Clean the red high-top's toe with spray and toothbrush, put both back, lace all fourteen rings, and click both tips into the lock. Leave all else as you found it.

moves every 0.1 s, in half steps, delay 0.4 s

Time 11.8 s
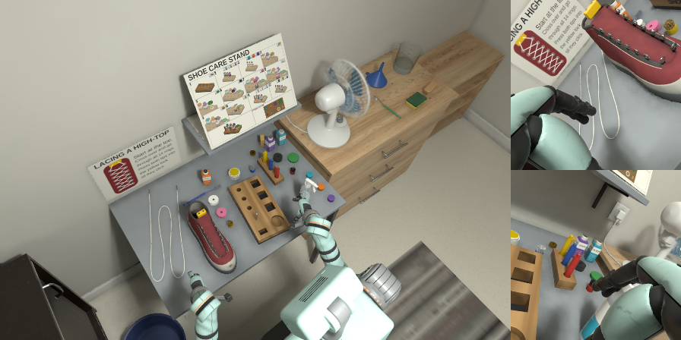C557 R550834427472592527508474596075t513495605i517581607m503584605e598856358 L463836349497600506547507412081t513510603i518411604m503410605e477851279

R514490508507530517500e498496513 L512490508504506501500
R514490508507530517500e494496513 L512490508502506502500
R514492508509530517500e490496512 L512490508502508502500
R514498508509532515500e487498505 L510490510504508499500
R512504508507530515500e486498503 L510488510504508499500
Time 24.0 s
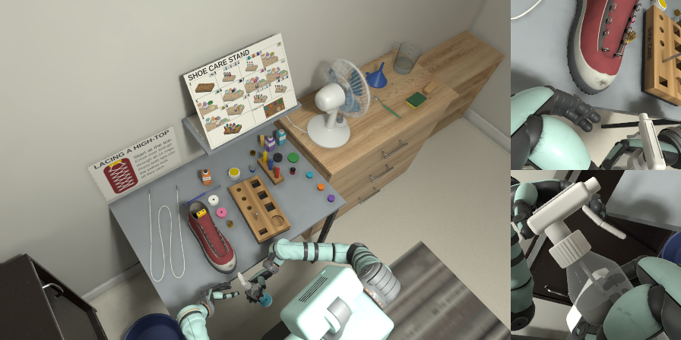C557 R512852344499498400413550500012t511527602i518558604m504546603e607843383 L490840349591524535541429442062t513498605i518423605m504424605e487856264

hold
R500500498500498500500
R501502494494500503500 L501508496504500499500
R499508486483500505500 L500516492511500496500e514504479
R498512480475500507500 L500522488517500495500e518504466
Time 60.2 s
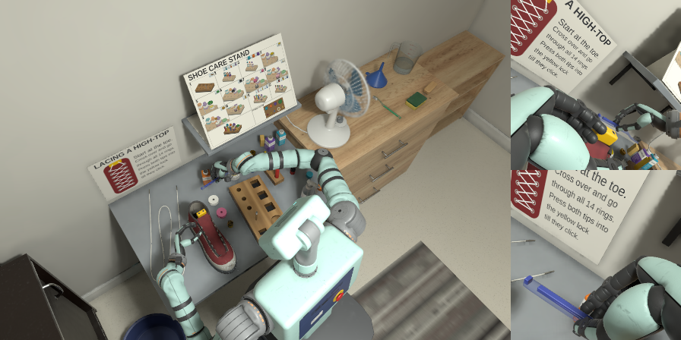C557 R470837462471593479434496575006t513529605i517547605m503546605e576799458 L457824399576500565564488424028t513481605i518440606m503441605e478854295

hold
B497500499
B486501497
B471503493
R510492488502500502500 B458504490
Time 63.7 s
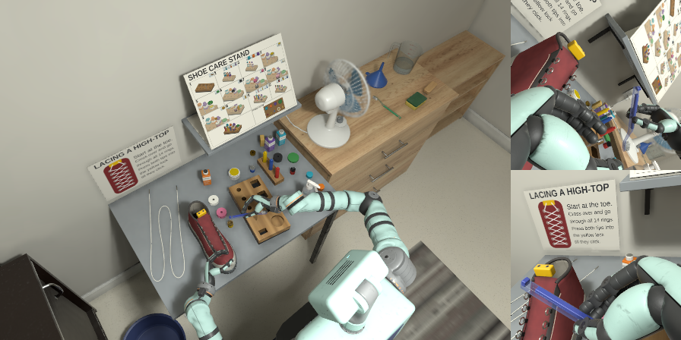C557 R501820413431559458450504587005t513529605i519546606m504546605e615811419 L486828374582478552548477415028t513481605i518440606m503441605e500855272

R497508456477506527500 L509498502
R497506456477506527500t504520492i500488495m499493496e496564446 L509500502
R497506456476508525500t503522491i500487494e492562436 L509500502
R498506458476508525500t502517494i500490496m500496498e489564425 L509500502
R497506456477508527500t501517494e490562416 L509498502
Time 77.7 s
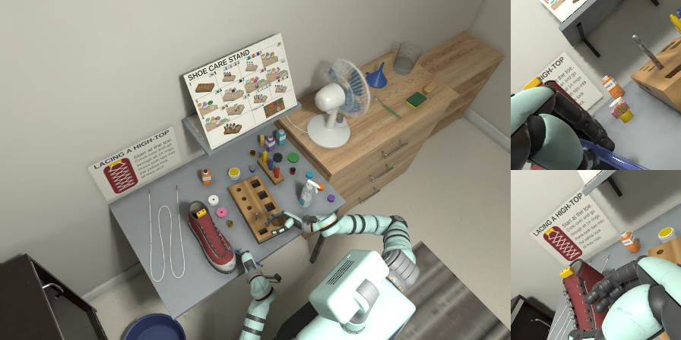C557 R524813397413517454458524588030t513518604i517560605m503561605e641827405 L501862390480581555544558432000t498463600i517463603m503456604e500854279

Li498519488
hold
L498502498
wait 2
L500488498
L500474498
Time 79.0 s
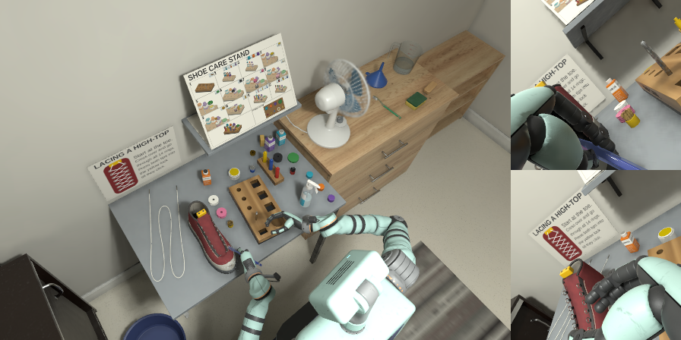C557 R524814397413517454459524588030t513518604i517560605m503561605e641827404 L500858390480581555544558432000t497463600i517464603m503456604e499854279

R509566492504520487500e494538456 L489448514
R502564491504520487500e487540452 L490452512
R487560486502518489500e470540453 L495472507
R472556481502516491500e457540455 L498494500
R466554480502514491500
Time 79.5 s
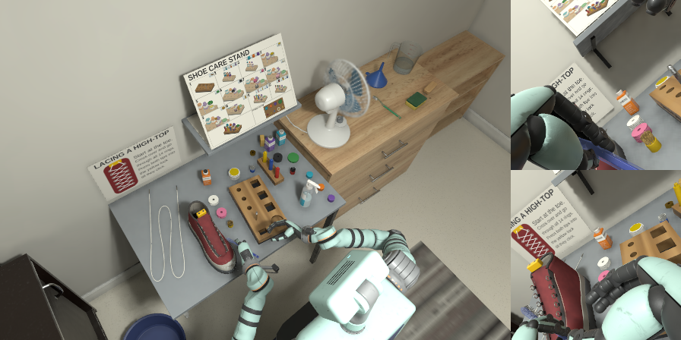C557 R526828396409526469475526593030t513518604i517560605m503561605e641838394 L498844393480581555544558432000t497463600i517464603m503456604e496852287

R468550482500512492500
R481530487
R495510495
hold
R502502498
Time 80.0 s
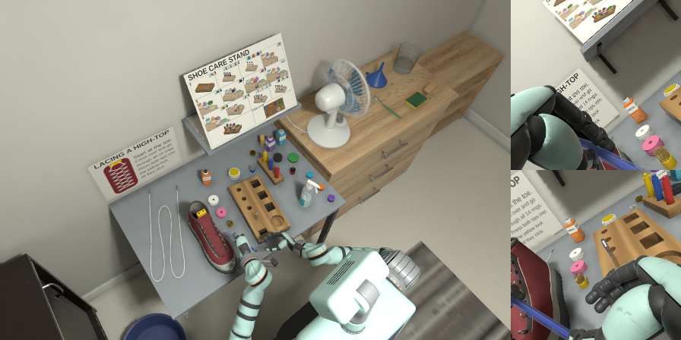C557 R521845393408535484493525597030t513518604i517560605m503561605e633849380 L496837396480581555544558432000t497463600i517464603m503457604e495850292

R498502498
R487508498499498506500e493504495
R476514501496494513500e491508487
R473514499496494513500
R475512497496494511500
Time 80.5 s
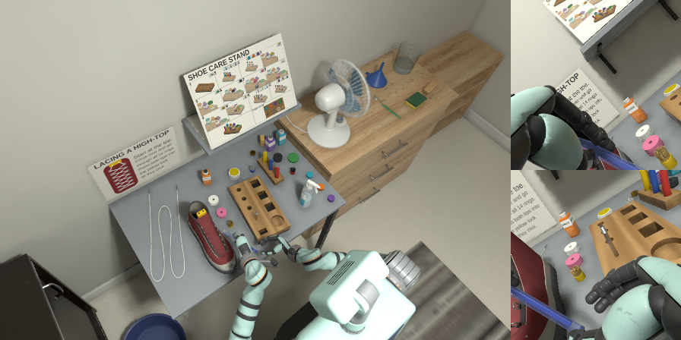C557 R519849392408537487496525597030t513518604i517560605m503561605e630851377 L496838396480581555544558432000t497463600i517464603m503457604e495850291

R477510496
R481508496
hold
hold
hold
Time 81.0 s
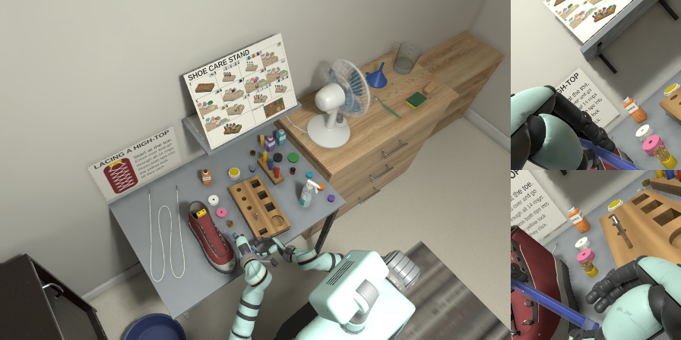C557 R513851392406528482490527596030t513518604i517560605m503561605e628853375 L496838395480581555544558432000t497463600i517464603m503457604e495850292

hold
hold
R500502500
hold
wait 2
Rt499505500i500495500m500495500
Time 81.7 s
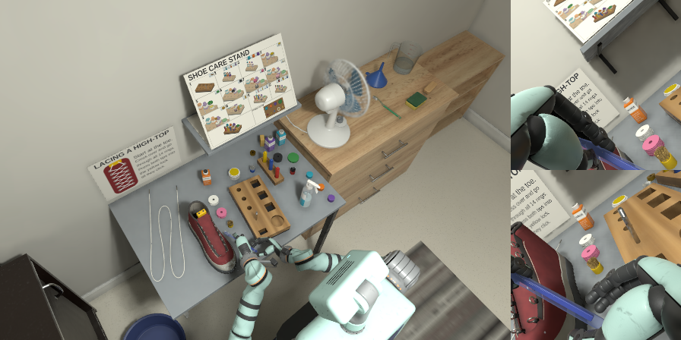C557 R510852392406528481489528596030t513518604i517560605m503561605e625853375 L496838395480581555544558432000t497463600i517464603m503457604e495850291

hold
Rt500505500i500495500m500495500
Rt500504500i500495500m500495500
Rt500504500i500495500m500495500
Ri500495500m500495500
Rt500504500i500494500m500495500
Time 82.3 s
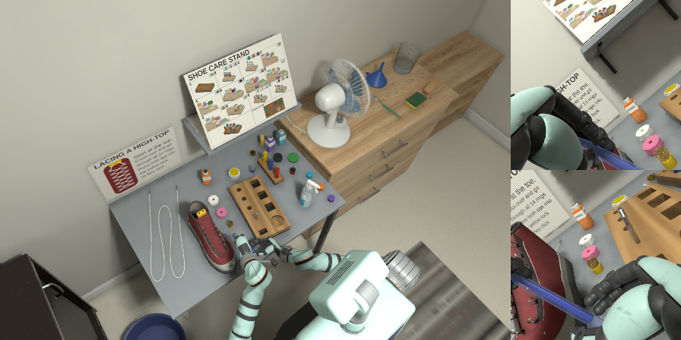C557 R510852392406528481489528596022t513522604i517556605m503557605e625853375 L496838395480581555544558432000t497463600i517464603m503457604e495850291

Rt500504500i500494500m500495500
Rt500502500i500499500m500494500
Rt500499500m500494500
Rt500502500i500496499m500498500
Rt501511497i500490497m500498498 Lm501511494
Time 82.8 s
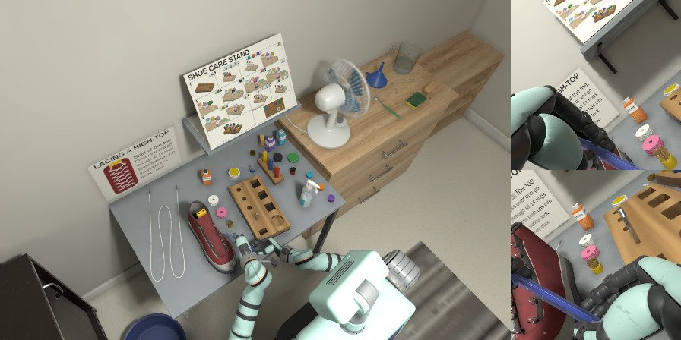C557 R510852392406528481489528596011t513527605i517550606m503549606e625853375 L496838395480581555544558432000t497463600i517464603m503457604e495850291

Rt502519494i499486495m501496497
Rt502524490i499484493m501494496
Rt502520492m501492496
Rt502512495i499492497m500497499
Rt500493503i500504502m499503502
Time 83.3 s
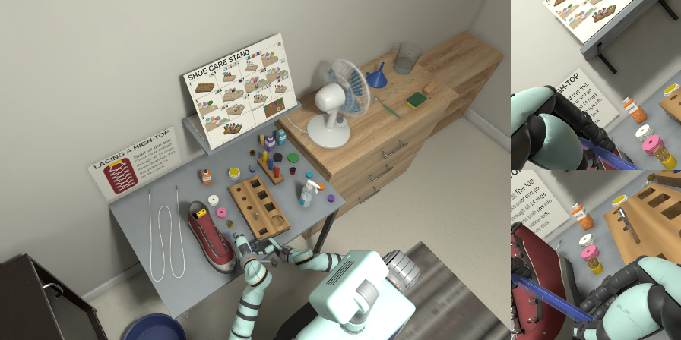C557 R510852392406528481489528595007t513527605i518548606m503546606e625853375 L496837396480581556544558432000t498462600i517464603m505457604e495850292

Rt500499502i500500501m499500502
Ri501499501
Rt501501501i500500501m500503501
R512498500t501493500i500510500m500510500
R527494503t500487500i501514500m500516500
R531484510499494496500t500486500i500516500m500514500 L502498498507500497500
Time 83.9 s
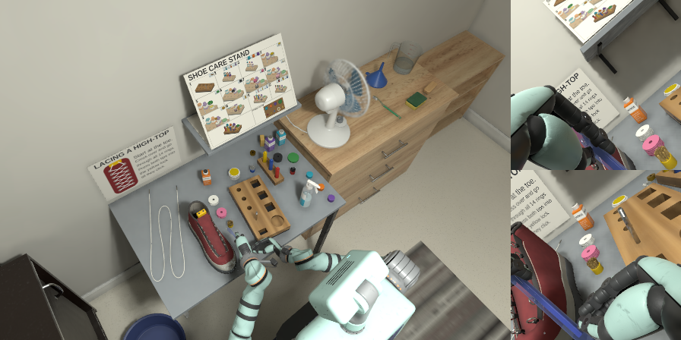C557 R510852392406528481489528596000t512533604i517544605m503543605e625853375 L496838395480581555544558432000t497459599i517466602m507457604e495850291

R524472520498486490500i500510500m500509500 L499492496518502490500
R517466523497480486500 L497490494524502487500
R513464524497476486500i500501499m500502500e511436600 L497490494528502484500
R513462526497474484500e511424600 L497490494529502484500
R515460526497474484500e509418590 L497490494530502486500
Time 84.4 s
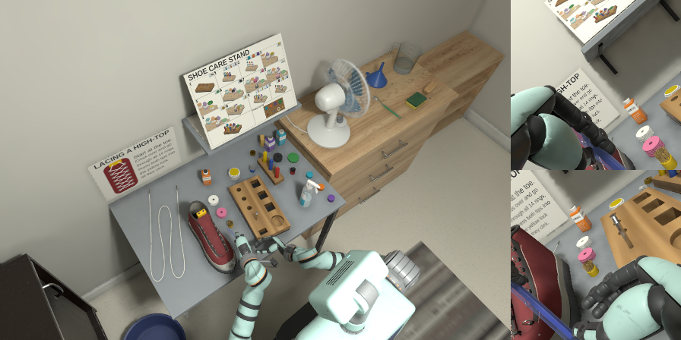C557 R514850393406529480488528595019t513524605i518555606m503556605e630851377 L496837395481580557545559433000t497459599i517466602m507457604e495851291

R506468519497474484500e501418579 L497490494528502486500
R494480513497474482500 L497490494526502487500
R483488509497474482500 L497492494524500487500
R477492507497472482500 L497494494524500487500
R476494505497472482500 L497492496522502490500t519474485
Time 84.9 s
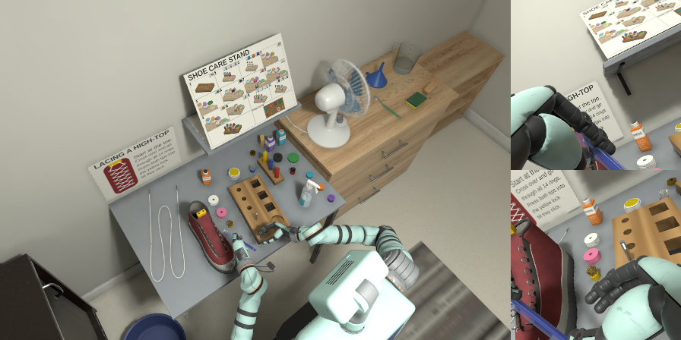C557 R519840400418540459472533590029t513519605i518560605m503560605e633835401 L496833395492564576553568448000t497459598i517466602m507457604e496853283

R476494505497472482500 L497492496522502490500
R484496501497482486500 L499496496515500491500e516504497
R494498499499492494500 L501500496506500497500
R500500498500498500500
hold
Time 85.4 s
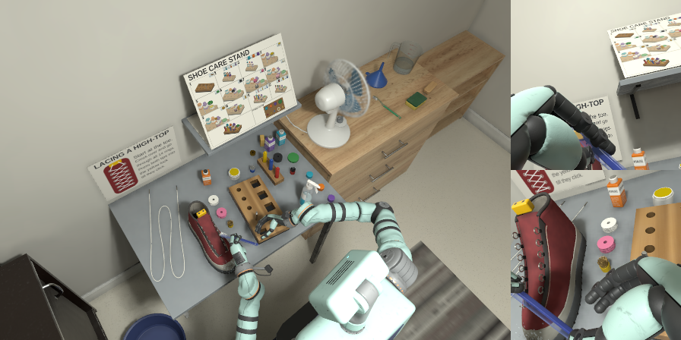C557 R515837402439550439456542579029t513519605i518560605m503560605e626818415 L495830395500546589560571463000t497458598i517466602m507457604e503855279

hold
R494508491497498496500
R486516480493494495500
R483516475493492495500
R485516476495494495500
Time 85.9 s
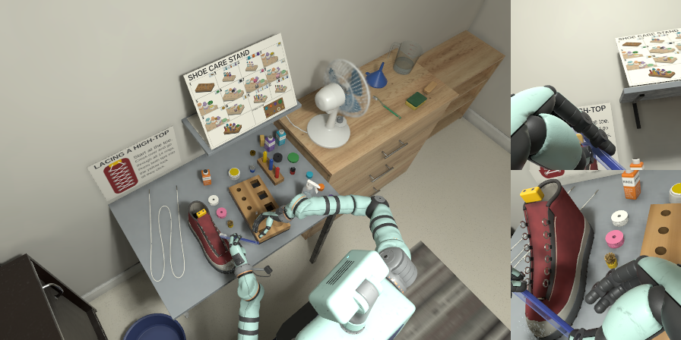C557 R513836402447553433452546575029t513519605i518560605m503560605e622814418 L495829395502540592563571468000t497458598i517467602m507457603e505856278

R488514480497498496500
R490512482
R493508487500500500500
hold
hold
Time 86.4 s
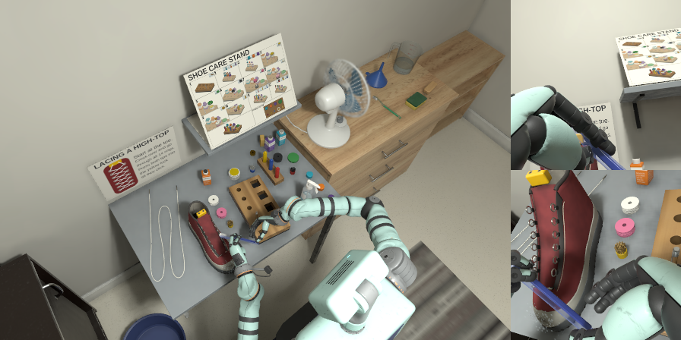C557 R510839398453551428450552570029t513519605i518560605m503560605e617815417 L495829395502540592563571468000t497458598i517467602m507457603e505856278

Rt500503500m500499500
Rt500506500i500496500m500495500
Rt500506500
Rt500506500i500496500m500495500
Rt500505500i500496500m500495500
Rt500505500i500496500m500495500
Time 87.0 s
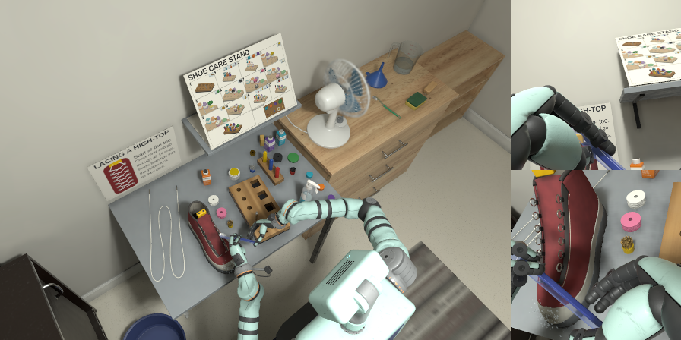C557 R509841395453551428450552569029t513519605i518560605m503560605e615816417 L495829395502540592563571468000t497458598i517467602m507457603e505856278

Rt500505500i500496500m500495500
Rt500505500i500496500m500494500
Rt500502499i500496500m500499499
Rt500501499i500496500m500500499
Ri500495500
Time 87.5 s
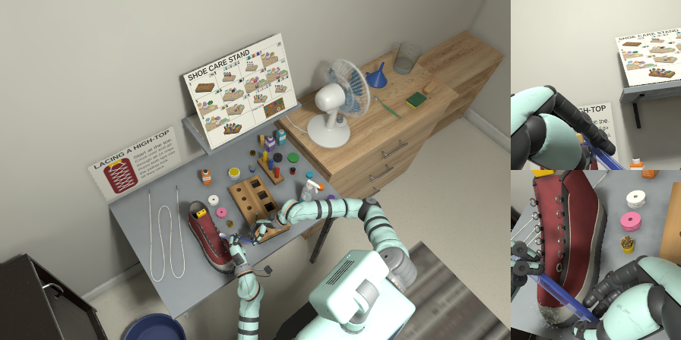C557 R509841396453551428450552569013t513528605i518554605m503553605e615816417 L495829395502540592563571468000t497458598i517467602m507457603e505856278

Rt500507498i500498499m501497499
Rt501516495i499493497m501494498
Rt502523491i499489495m501492497
Rt503523491i499488495m500492497
Rt503521491i499488495
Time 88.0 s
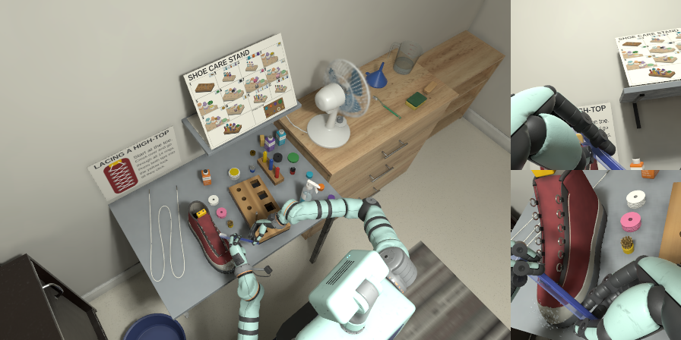C557 R509841396453551428450552569009t513529605i518549606m503551605e615816417 L495829395502540592563571468000t497458598i517467602m507457603e505856278

hold
R500502498
hold
Lt518477487m497509495
Lt516483492i499509494m497507497
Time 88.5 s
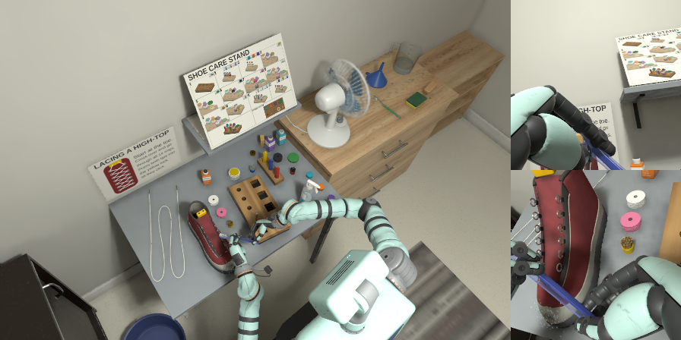C557 R509841395453551428450552570005t513531604i518548605m504549605e615816417 L495829395502540592563571468000t496456597i517467601m507458603e505856278

Lt514500502i501492502m497497500
Lt516520508i501479505m498486502
Lt517525508i502473505m499485502
Lt518526506i500477502m499485501
L502500500502500498500t518518502i500489499m499487500
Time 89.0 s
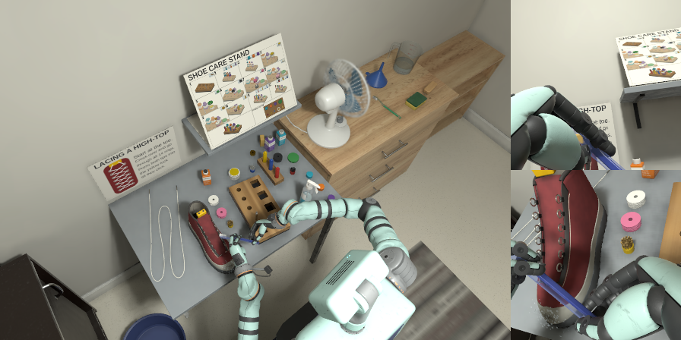C557 R509841395453551428450552570005t513531604i517548605m503549605e615816417 L495829395501540592563571468000t494455596i517468601m505458603e506856278

Lt519511500i500496499m498489500
Lt518506500m498492500
Lt516501500m498494500
Lt507483499i499506499m500504500
Lt506467493i499515496m500511498
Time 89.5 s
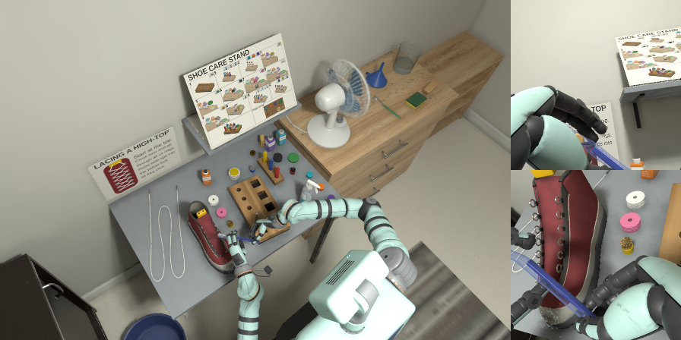C557 R509840396453551428451552570004t513531605i517547604m503548604e615816417 L495829395502540592562571468034t506486604i518440605m504439605e505856278

Lt507456484i499522492m500516496
Lt509460484i500518493m500514496
Rt500522491m500495498 Lt510471488i500508497m500510498
L502496498497500507500t512484495i500501500m499507499
L503496495492502520500t511495500i499494503m499503500
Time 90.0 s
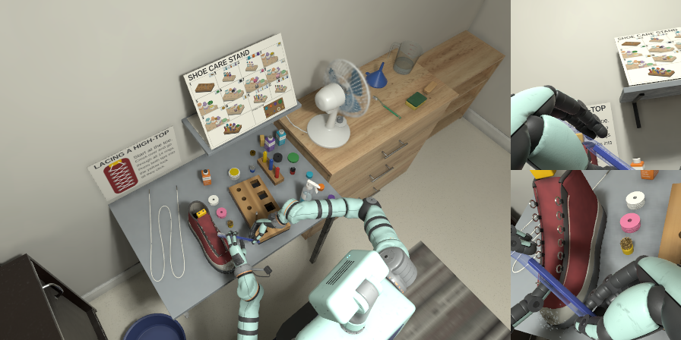C557 R509840396453551428450552570004t514531604i517548604m503547604e615816417 L495830395502540591562571467024t507480603i517449603m504439604e505856278

Rt502514493i500490496m500497499 L505500493487504529500t508502503i499498502m500500501
Rt500493502i501503501m500503502 L505502493485504529500t505506503i499497501m500498501
Rt500497503i500499501m500499502 L503502495490502522500t502506503i500498501m500497502
Rm500498502 Lt501503502i500500501m500501501
Ri500497500 Lt502506501i500496501m500498501
